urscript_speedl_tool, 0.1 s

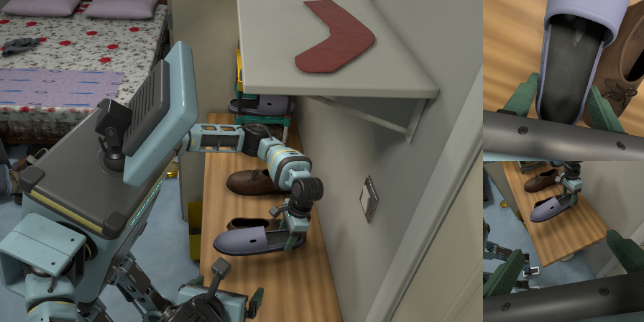R 10 706 461, 29 58 76, 95 -12 -28, 110. L 186 1022 851, -19 98 -4, -18 1 98, 63. Base. Camera 1152, 3 64 77, 100 -5 0

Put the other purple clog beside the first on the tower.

speedl(in_tool([0.000, 0.000, 0.000, 0.00, 0.00, 0.00]), a=5) # right
rq_move(0) # right
speedl(in_tool([0.040, 0.249, -0.094, 0.30, -0.06, -1.39]), a=5) # left
rq_move(130) # left
set_base([0.000, 0.000, 0.00])
